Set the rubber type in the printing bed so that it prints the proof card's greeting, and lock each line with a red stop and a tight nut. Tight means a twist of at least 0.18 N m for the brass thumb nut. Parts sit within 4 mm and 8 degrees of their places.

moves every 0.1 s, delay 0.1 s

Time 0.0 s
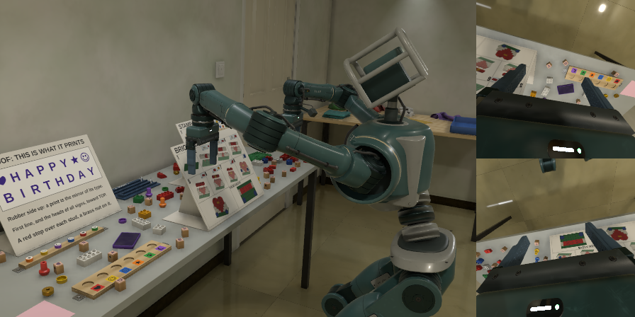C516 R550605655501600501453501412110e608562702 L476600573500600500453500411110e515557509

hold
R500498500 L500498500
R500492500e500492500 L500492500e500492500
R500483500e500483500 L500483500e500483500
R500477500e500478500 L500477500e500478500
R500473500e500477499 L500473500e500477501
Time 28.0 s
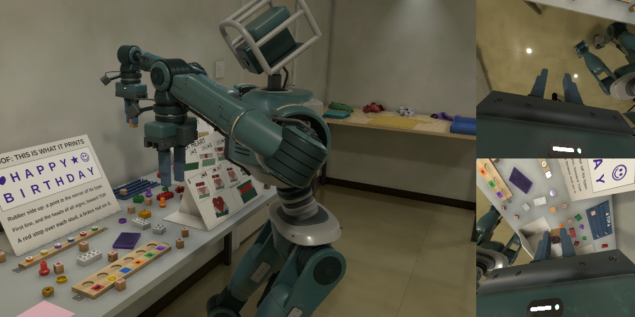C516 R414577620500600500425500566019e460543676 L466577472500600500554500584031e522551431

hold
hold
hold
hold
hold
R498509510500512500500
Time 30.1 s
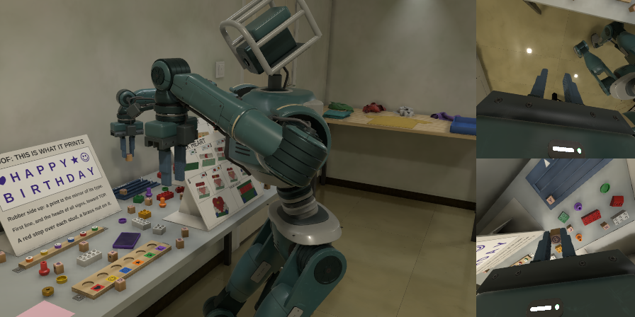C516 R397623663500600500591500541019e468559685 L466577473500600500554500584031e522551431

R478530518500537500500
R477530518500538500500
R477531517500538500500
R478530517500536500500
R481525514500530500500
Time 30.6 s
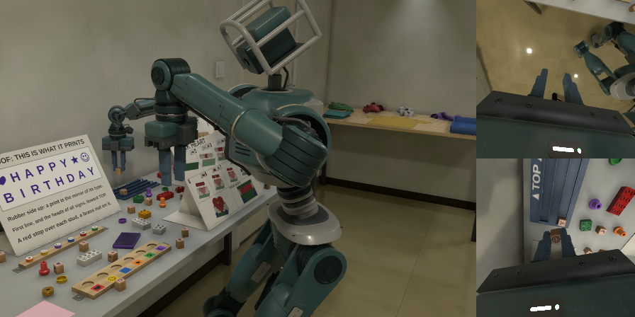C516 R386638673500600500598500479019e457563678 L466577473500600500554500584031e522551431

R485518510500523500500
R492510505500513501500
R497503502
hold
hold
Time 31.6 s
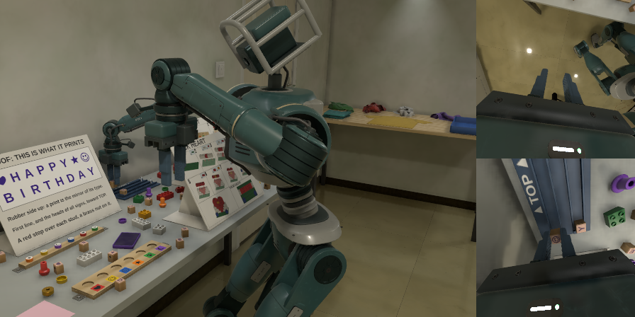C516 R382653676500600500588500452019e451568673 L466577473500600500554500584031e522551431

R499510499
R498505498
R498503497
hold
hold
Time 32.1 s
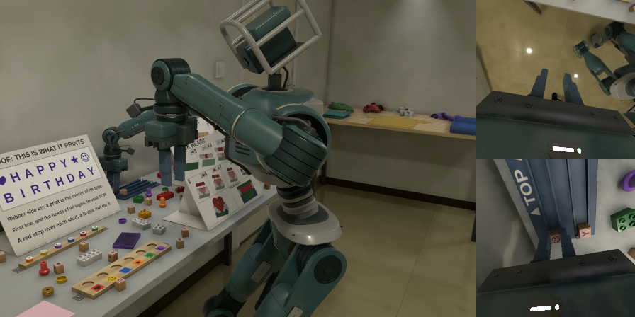C516 R381656675500600500588500452019e450569671 L466577473500600500554500584031e522551431

R500500499500499500512
hold
hold
R500500500
hold
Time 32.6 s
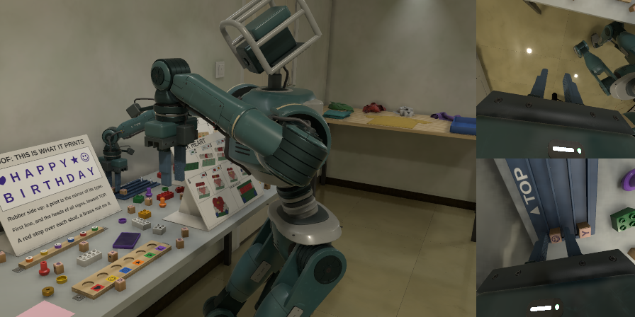C516 R381656674500600500588500453031e450569671 L466577473500600500554500584031e522551431

hold
R501484499
R503470496500500499503
R514468483
R526476467
R532482459
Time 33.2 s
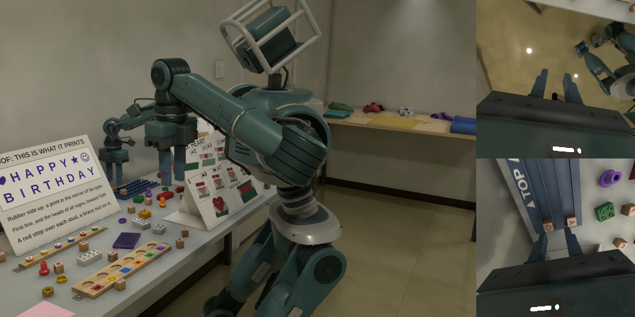C516 R388643664500600500588500453034e457563678 L466577473500600500554500584031e522551431

R532486455
R531488453499499499500
R530489452499496499500
R528489451500490499500e500492499
R526488450500485500500
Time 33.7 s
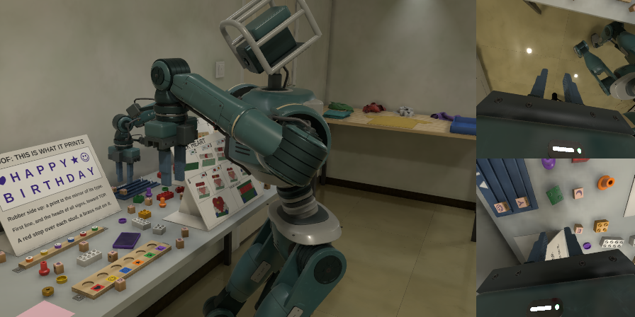C516 R402637641500600500591500459034e462559681 L466577473500600500554500584031e522551431

R524488449500483500500
R522489448500483499500
R520490447500483499500
R518490446499483499500
R516490446499483500500e475488471
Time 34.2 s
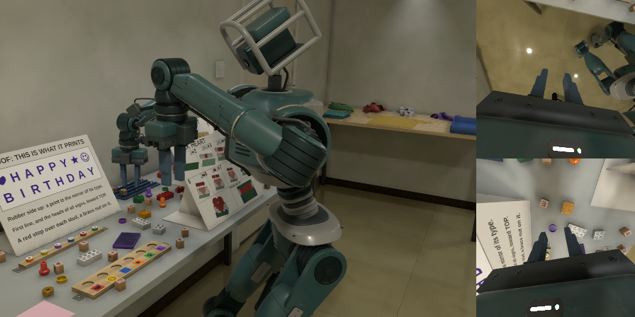C516 R413631612500600500600500490034e453556673 L466577473500600500554500584031e522551431

R513490446500483500500
R511490445500483500500
R509491444499483499500
R507491444499485500500
R505491444500489500500
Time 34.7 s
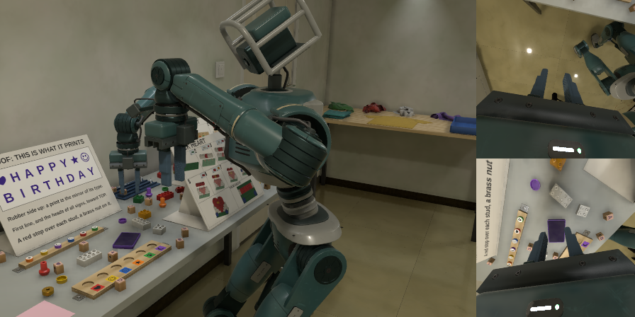C516 R417625582500600500598500521034e438551652 L466577473500600500554500584031e522551431

R503491444e483494449
R500492444e487495448
R498492444499500500500e491496448
R497492445
R497494456
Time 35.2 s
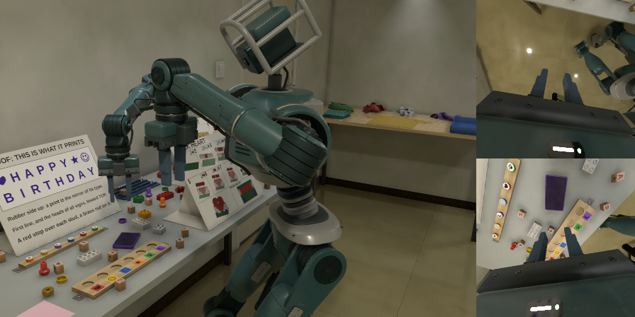C516 R416620549501600500597499526034e431548623 L466577473500600500554500584031e522551431

R497497469
R498498484
hold
hold
hold
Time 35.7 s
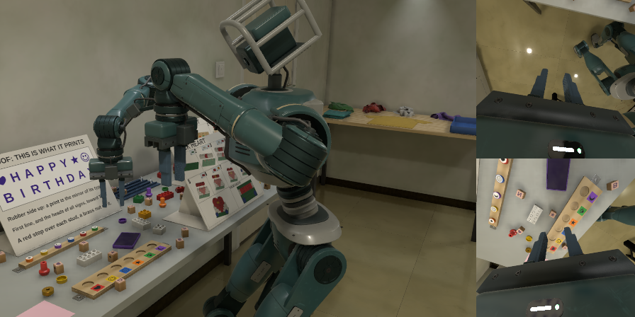C516 R416620543500600500597500526034e431549615 L466577473500600500554500584031e522551431

hold
hold
R498512500500490500500
R497524499500479501500
R497533498500472501500
R498536498500469501500
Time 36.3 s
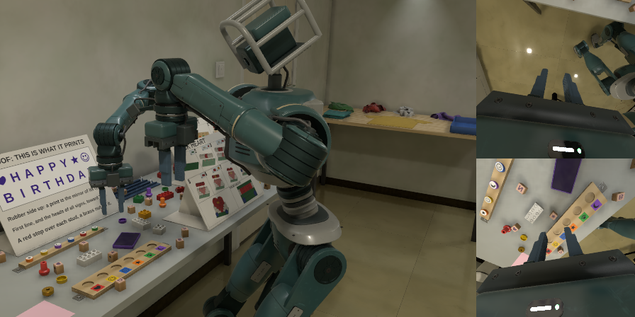C516 R415629542500600500586500550034e430554614 L466577473500600500554500584031e522551431

R498539499500467500500
R498538499500467500500
R498531499500473500500
R499522499500481501500
R500511500500490501500
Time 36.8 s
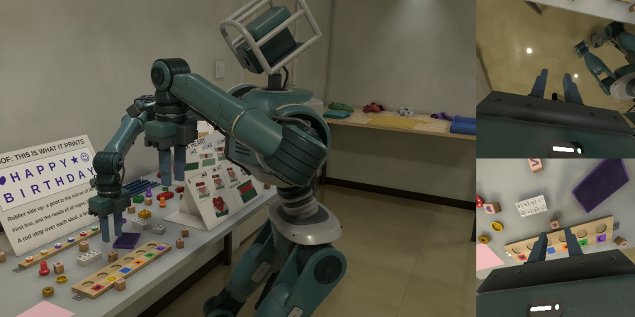C516 R414646542500600500550500587034e429565611 L466577473500600500554500584031e522551431

hold
R500500500
hold
R500502500
R500514499500502500500
R500525498500504500500
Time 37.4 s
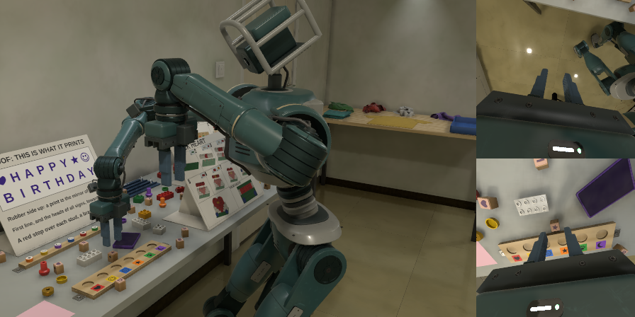C516 R414651542500600501549500587034e429567610 L466577473500600500554500584031e522551431

R500526499500504500500
R500520500
R500511500
R500503500
hold
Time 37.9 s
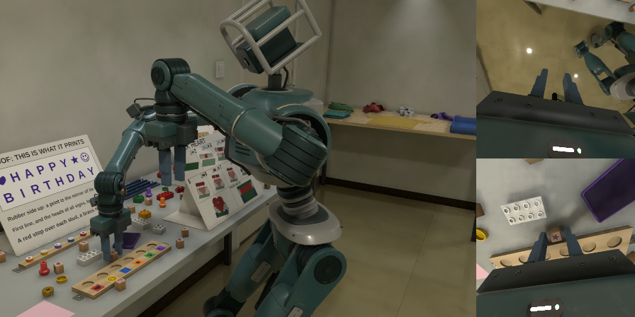C516 R414658542500600501551500586034e430572608 L466577473500600500554500584031e522551431

R500500500500500500476
hold
hold
hold
hold
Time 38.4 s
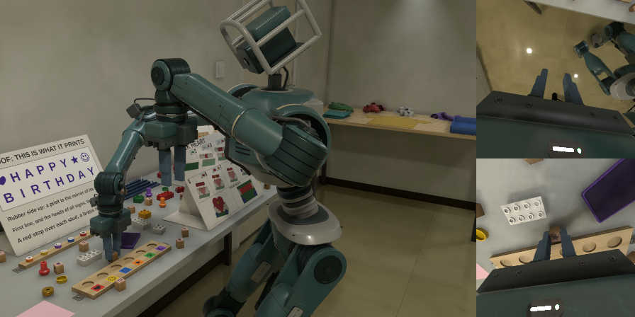C516 R414658542500600501551500586019e430572608 L466577473500600500554500584031e522551431

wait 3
R500484500499499500500
R501469503499498499500
R503465517500493499500
R507470532500486500500e497475535 Le500500500
R509482544500483500500
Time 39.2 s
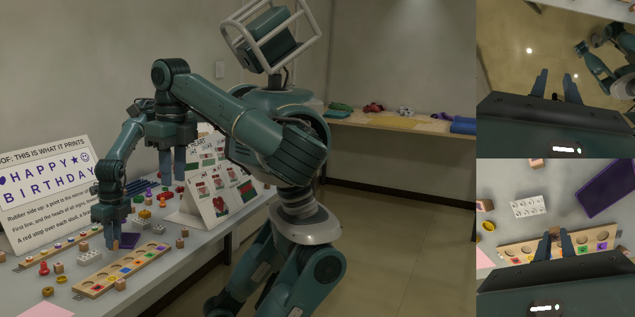C516 R416645548500600500541501591019e429563618 L466577473500600500554500584031e522551431

R511494551500483500500
R511501555500483500500
R511501555500483500500
R510501555501484499500
R508501555501484500500e518494548
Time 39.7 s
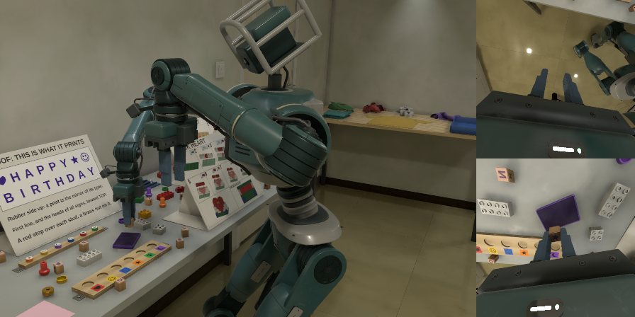C516 R422643574500600499514501599019e435559646 L466577473500600500554500584031e522551431

R505501555500483500500
R502500555500483500500
R499501556501483500500
R497501555501483500500
R494500555500483500500
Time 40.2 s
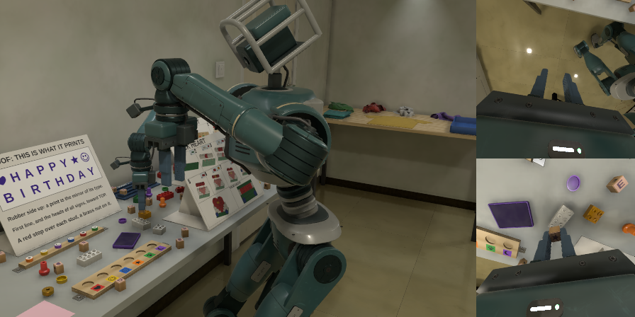C516 R424644607500600499479501598019e451559672 L466577473500600500554500584031e522550431

R491500554500483500500
R487501554500483500500
R485501553501483501500
R482500553501483501500
R480500552500483501500
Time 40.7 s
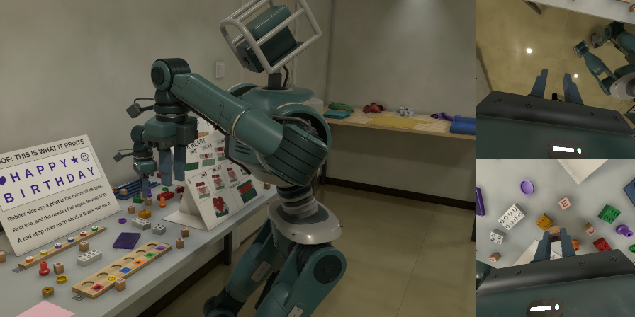C516 R419644634500600499452501588019e469562686 L466577473500600500554500584031e522550431

R477500550500483500500
R475500549501483500500
R473500549501483501500
R472501548500483501500
R471501548500483501500
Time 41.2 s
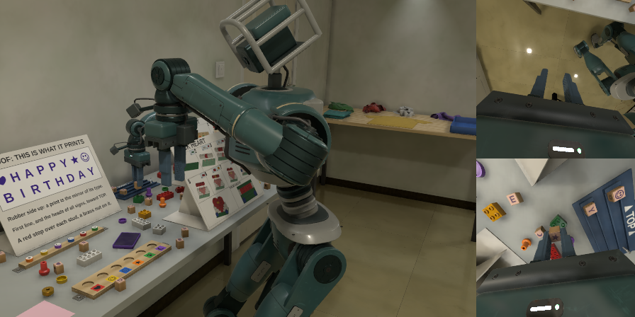C516 R405644664501600499425501567019e472563687 L466577473500600500554500584031e522550431

R470501545501483501500
R467505535501485501500
R463508522501488501500
R466508508
R473506498
